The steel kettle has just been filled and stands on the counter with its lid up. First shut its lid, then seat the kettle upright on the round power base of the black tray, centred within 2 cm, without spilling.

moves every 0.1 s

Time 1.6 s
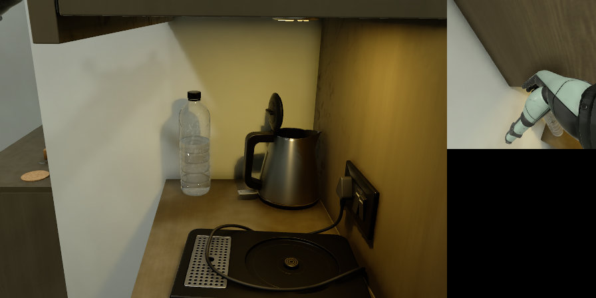C519 R444501462478547585595492529096t515488623i521606624m504606625r487607622e409496404

R500500501
R499506504499500502500
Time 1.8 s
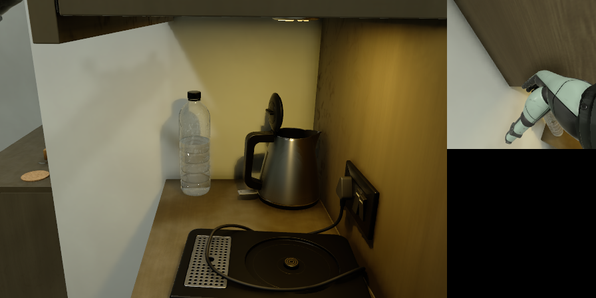C519 R444501462478547585595492529096t515488623i521606624m504606625r487607622e409496404

R498517509496500504500
R496532516493499507500
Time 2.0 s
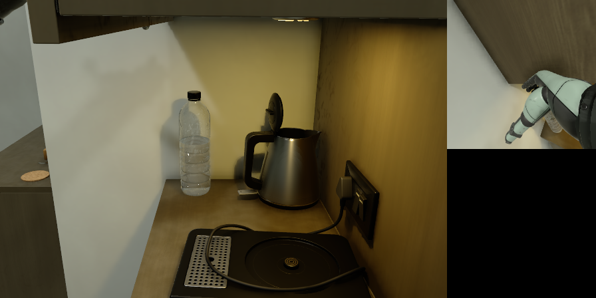C519 R443505463476549584596496529096t515488623i521606624m504606625r487607622e409497405

R495544521491499510500
R493552522489500512500
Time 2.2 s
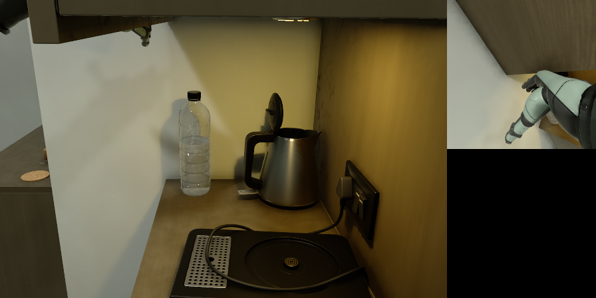C519 R442514467472552581595504530096t515488623i521606624m504606625r487607622e410501409

R492555522488500512500
R492556520487501511500
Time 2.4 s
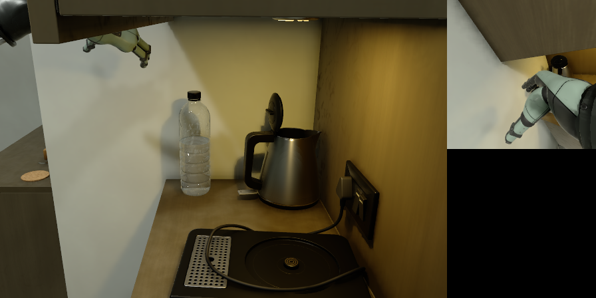C519 R440524471468555577595514529096t515488623i521606624m504606625r487607622e410506413

R493557518487503510500
R499554514488506508500
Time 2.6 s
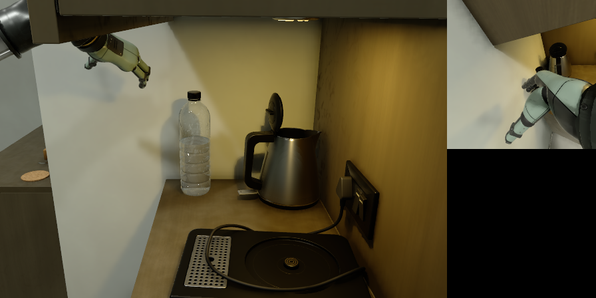C519 R439535474466559573594522526096t515488623i521606624m504606625r487607622e410511417

R508550509490510505500
R520538502493514501500
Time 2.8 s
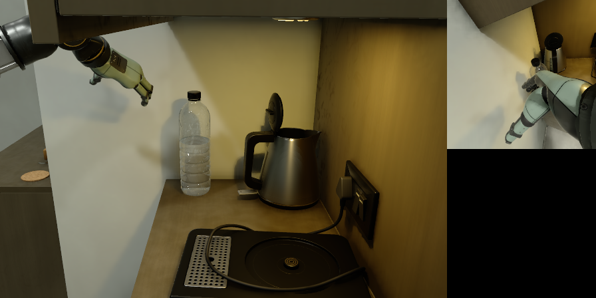C519 R441545475469563571595527518096t515488623i521606624m504606625r487607622e410516421

R530524495496518497500
R537509489500520494500
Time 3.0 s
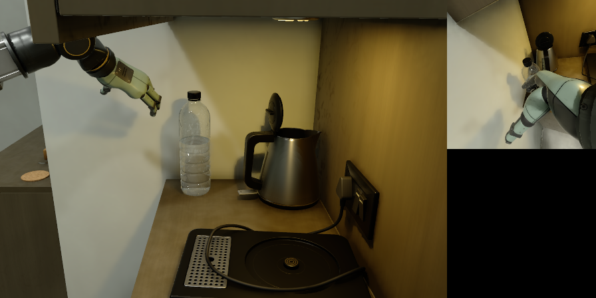C519 R446548475475564573596526510096t515488623i521606624m504606625r487607622e410520422

R540499485502520492500
R540494483503520491500
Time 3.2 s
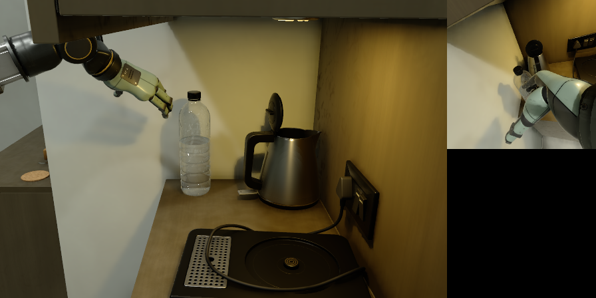C519 R456549471491564576598520495096t515488623i521606624m504606625r487607622e411521422

R540493483503520491500
R538495483504520491500
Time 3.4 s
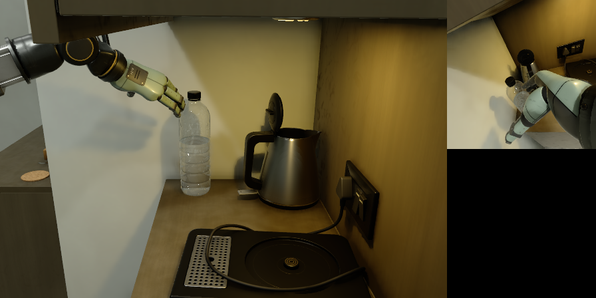C519 R463548468504562578597515483096t515488623i521606624m504606625r487607622e412522421

R537496484504520491500
R534500486504520490500
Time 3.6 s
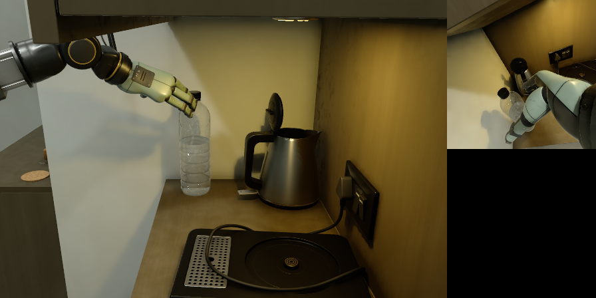C519 R469547466514560579596512474096t515488623i521606624m504606625r487607622e413523421

R531505490503520490500
R525510496502518491500
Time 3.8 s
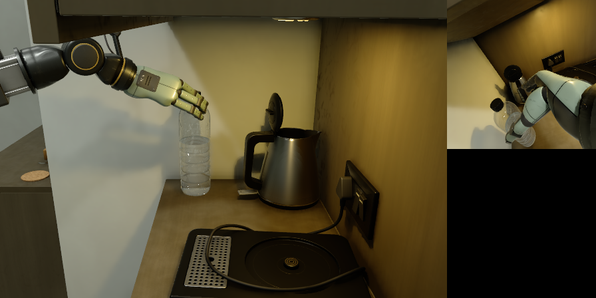C519 R477549463530557577591506460096t515488623i521606624m504606625r487607622e413526422

R519511501502515492500
R511508504501510494500
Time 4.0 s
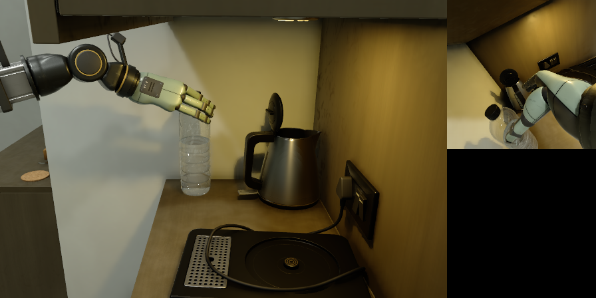C519 R481551463540554574588502452096t515488623i521606624m504606625r487607622e414530425

R505504503501505496500
hold
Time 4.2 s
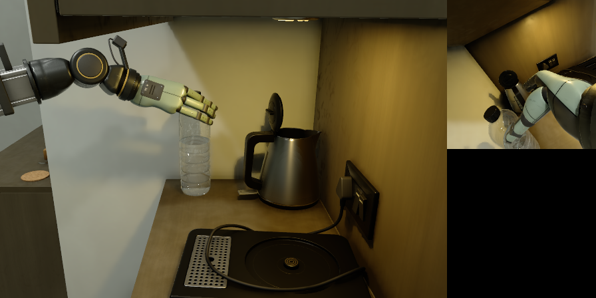C519 R481551464543553573586500450096t515488623i521606624m504606625r487607622e413532427

hold
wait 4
R499499502
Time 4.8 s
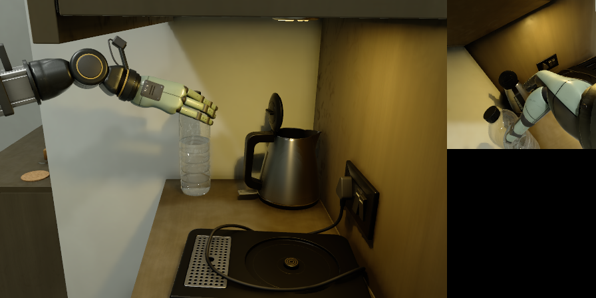C519 R481551463543553573586500449096t515488623i521606624m504606625r487607622e413532427

hold
hold
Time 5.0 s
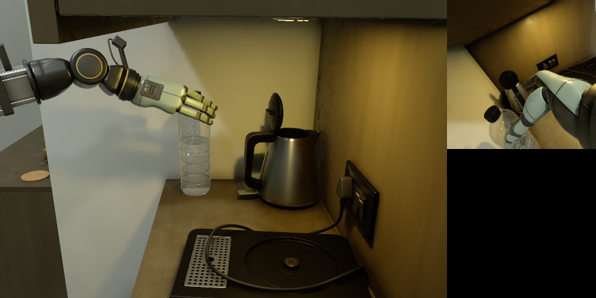C519 R481551464543553573586500449096t515488623i521606624m504606625r487607622e413532427

R500499501
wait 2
Rt507504501i500503499m500501500
Rt537527501i501509496m500509499r500504499
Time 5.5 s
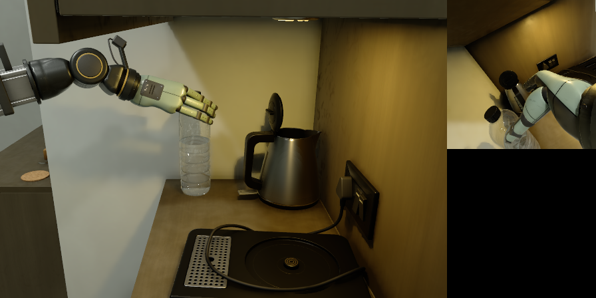C519 R481551464543553573586500449096t515488623i521606624m504606625r487607622e413532427

Rt558557487i503525486m500526493r498513495
Rt550581467i505530479m500533486r496528485
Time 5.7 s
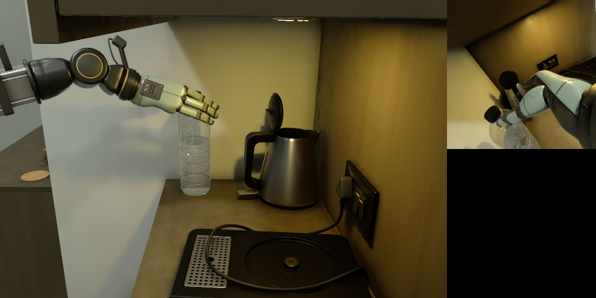C519 R481551464543553573586500449089t553513623i522615620m504618624r487612620e413532427

Rt510587453i505527478m500530484r496531480
Rt485561464i503516485m500521484r497521484
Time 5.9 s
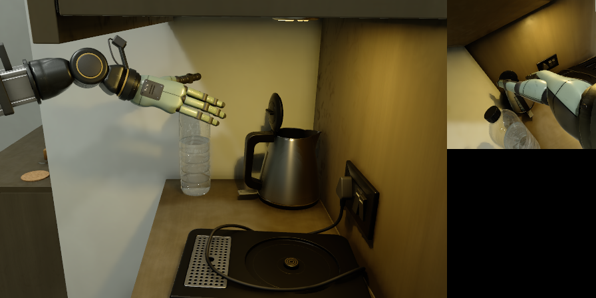C519 R481551464543553573586500449052t580571593i525635607m504641613r484634608e413532427

Ri501506494m501510492
Rt489509496i500500499m501502497
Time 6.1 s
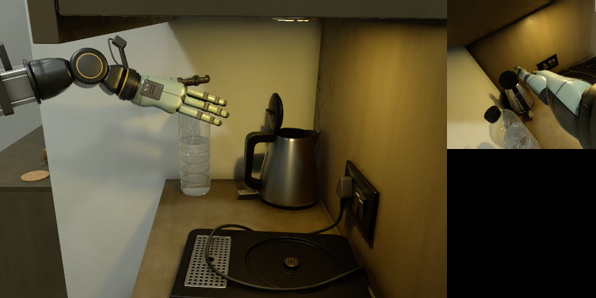C519 R481551464543553573586500449032t563599577i527641600m504651605r483642601e413532427

Ri498480512m500488508r500496504
Rt502498502i497458512m500464515r502477513
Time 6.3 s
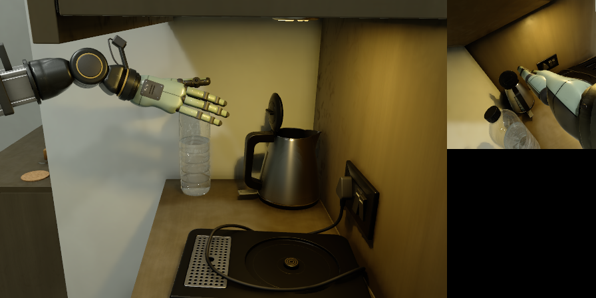C519 R481551464543553573586500449025t560601576i526635605m505647607r483642601e413532427

Rt501497503i497449502m500447508r503453513
Ri498462493m500453499r503449503
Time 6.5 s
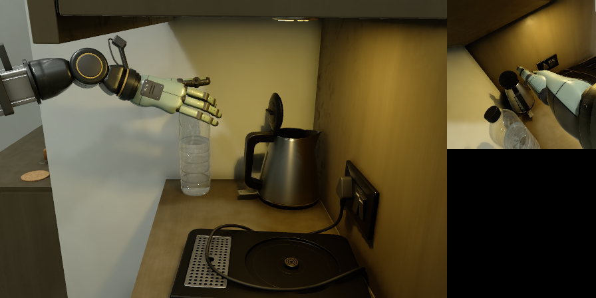C519 R481551464543553573586500449000t562599578i523599613m504614619r485617614e413532427

Rt502498501m500470492r502463494
Rt505497500
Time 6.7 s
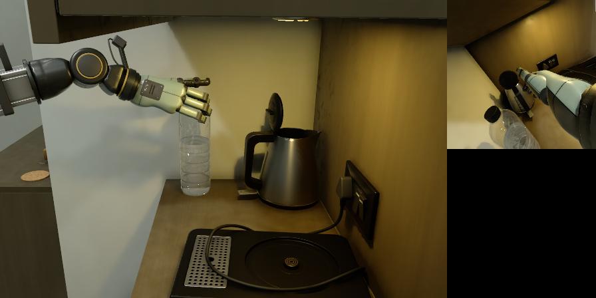C519 R481551464543553573586500449000t561599579i523582606m504589613r486585610e413532427

Rt503497501r500493496
Ri500498499m500498499r500496497
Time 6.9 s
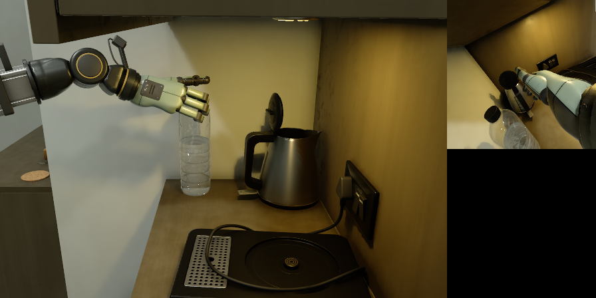C519 R481551464543553573586500449000t565596579i523581605m505584611r487580608e413532427

R506501505m500498499
R516503512m500499500
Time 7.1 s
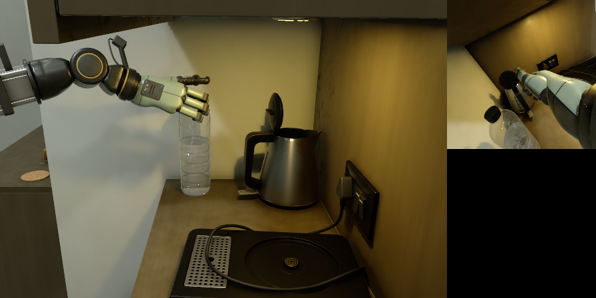C519 R482551464543553573586500449000t564596580i523580605m505583611r487577606e414532428

R527504519i500494496m500494496r501494495
R535505525m500494496
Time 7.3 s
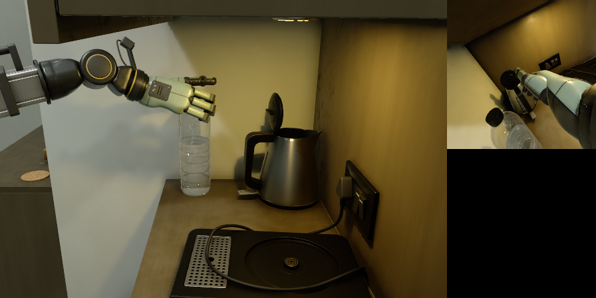C519 R486552467543553573586500449000t564596580i523578604m505581610r487576604e418532431

R538506527t498501500i500495496m500494496r500495497
R539507528t501500500i500498500m500498500r500497500
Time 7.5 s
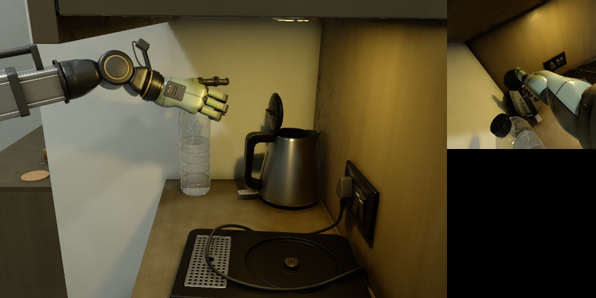C519 R494553472543553573586500450000t564596580i523574601m505577607r487572601e425533435

R538506527t501500500m500498500
R538506527t501500500i500499501
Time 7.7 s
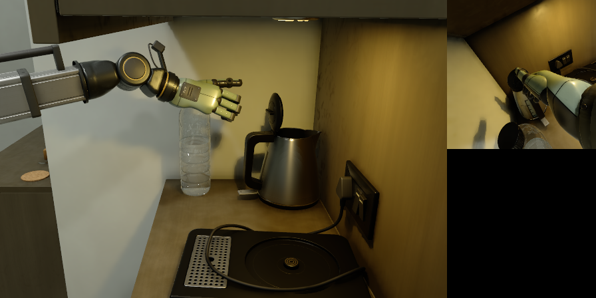C519 R501555477543553573586500450000t565596580i523573601m505576607r487570601e433534440

R536504524
R533502520
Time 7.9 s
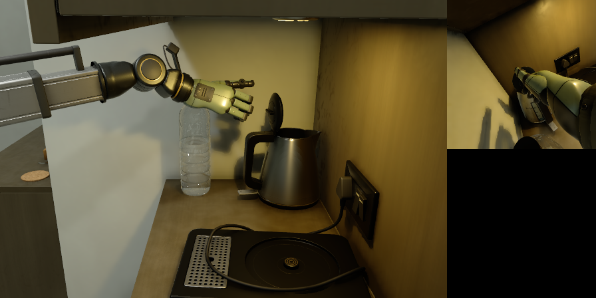C519 R506556481543553573586500450000t565596580i523573601m505575607r487570601e440535445

R530498514
R527496509
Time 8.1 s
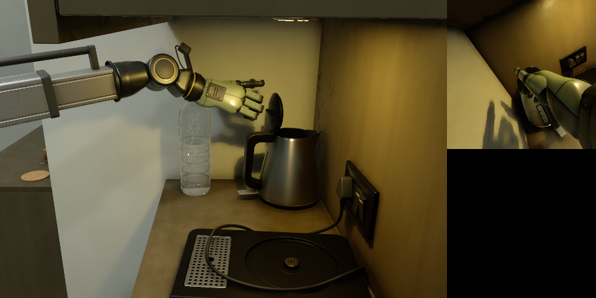C519 R514556485543553573586500450000t565596580i523572601m505575607r487570601e446535448

R525495506
R524496505
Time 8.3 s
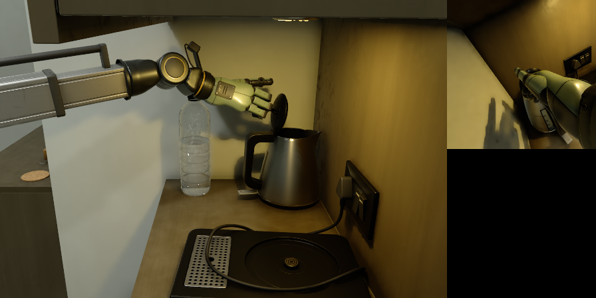C519 R518555486543553573586500450000t565596580i523572601m505575607r487570601e450534449

R519498499502500498500
R512501490505500495500
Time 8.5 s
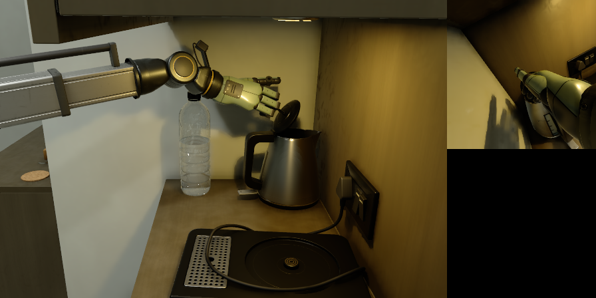C519 R523555487543552574586500450000t565596580i523572601m505575607r487570601e454534450

R504506477510501491500
R498512468513501489500
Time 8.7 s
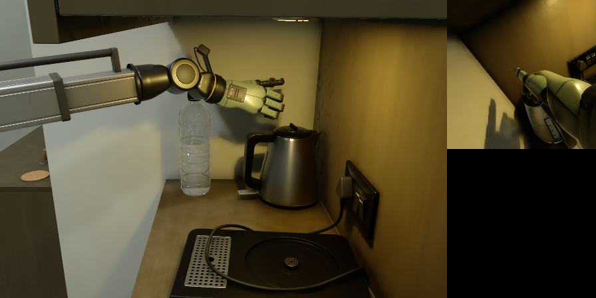C519 R524555484545548575586499450000t565596580i523572601m505575607r487570601e454537446

R494519464516501488500
R492526465518500488500
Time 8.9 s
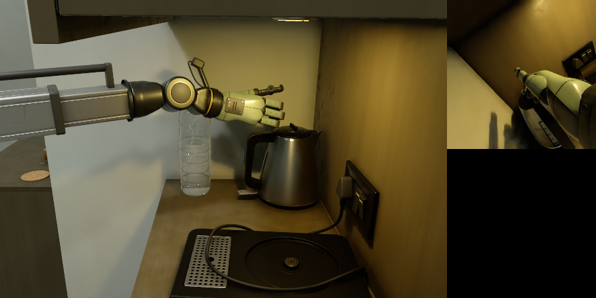C519 R524558476549535580586497449000t565596580i523572601m505575607r487570601e452545438

R491533471519499489500
R491538480519499491500
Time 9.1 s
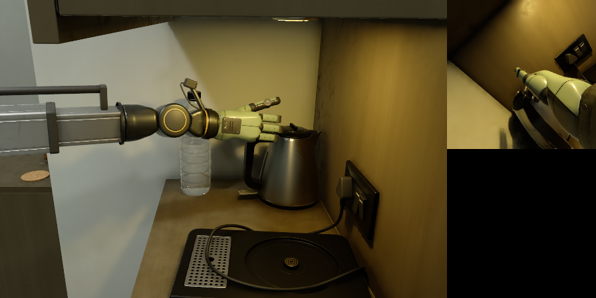C519 R523562472551524583586497449000t565596580i523572601m505575607r487570601e449556432

R491539489517499492500
R492538496516500493500
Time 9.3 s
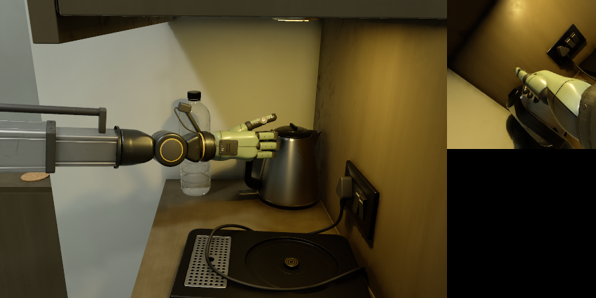C519 R521570468551508586586499449000t564596580i523572601m505575607r487570601e448566429

R494529501512500495500
R496516502
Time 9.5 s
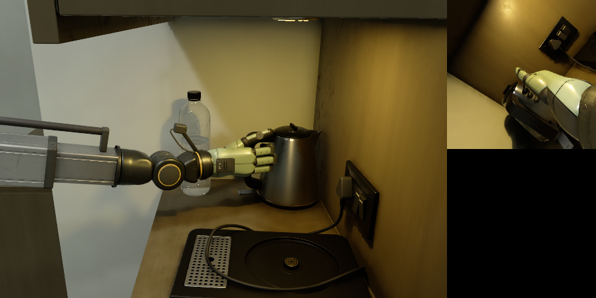C519 R519576468551498586586500449000t564596580i523572601m505575607r487570601e447575429

R498505502
hold
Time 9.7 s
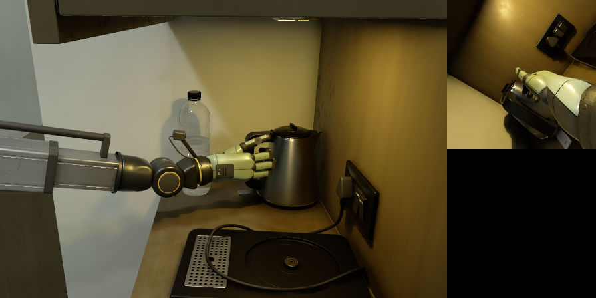C519 R519578468551496586586500449000t564596580i523572601m505575607r487570601e447577429

hold
R499500510500499500500
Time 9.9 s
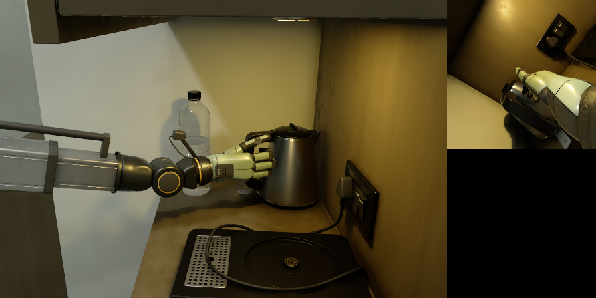C519 R519578468551497586586500449000t564596580i523572601m505575607r487570601e447577429

R498500519500498500500
R496500524
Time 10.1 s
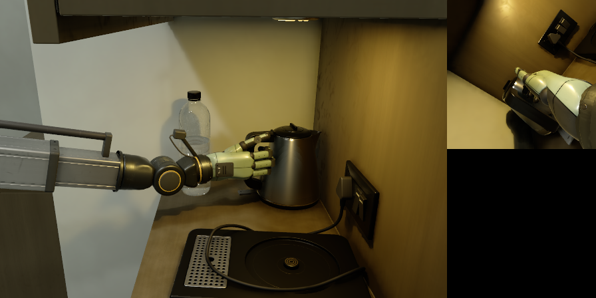C519 R519578472549496587587500451000t564596580i523572601m505575607r487570601e447577431

R494499524
R493499522
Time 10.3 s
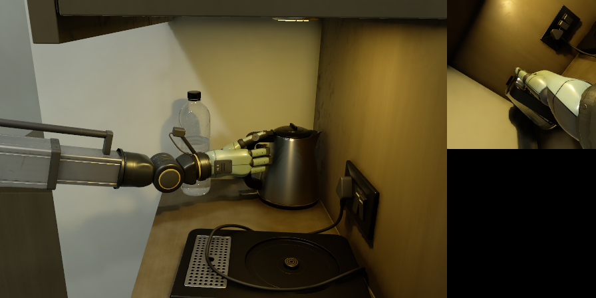C519 R517578476549497587587500451000t564596580i523572601m505575607r487570601e447577435

R492499522
R489500520
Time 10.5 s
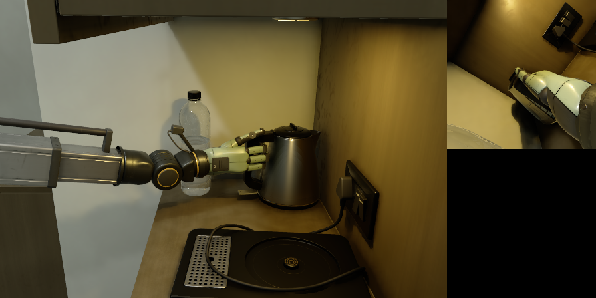C519 R516578480549497587587500451000t564596580i523572601m505575607r487570601e446577438

R487500517i500496497m500495497r500496497
R490500511500499500500i500490491m500488490r500489491
